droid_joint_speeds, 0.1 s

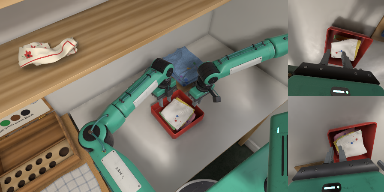R joints 105 48 -109 123 94 -73 71, 478 -175 117, 3 8 -100, -4 100 8, 17. L joints 88 11 -85 86 95 -96 -99, 559 -46 135, -14 0 -99, 9 -100 -1, 38. Torso joints 548. Base. Camera 134 279 938, 52 -26 -81, -53 -84 -7

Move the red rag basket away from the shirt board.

[0.06, 0.01, 0.02, -0.12, 0.11, -0.11, -0.15, 0.84, 0.04, 0.49, 0.12, 0.51, 0.13, -0.10, 0.22, 0.63, -0.041, 0.000, 0.000, 0.00]
